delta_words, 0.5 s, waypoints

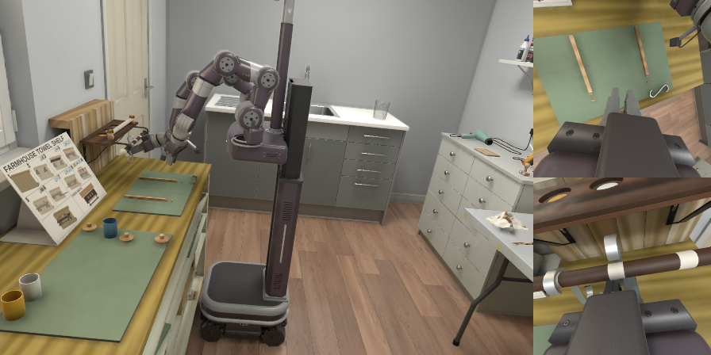R -593 620 1756, -88 47 0, -1 -1 100, 11. L -350 565 1528, -32 87 38, 43 -22 88, 13. Base. Camera 739, 4 37 93, 99 -10 0

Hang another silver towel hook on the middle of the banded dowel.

R right 18 down 4 tipaway 0 close 11 L left 1 down 1 tipaway 0 B500500500
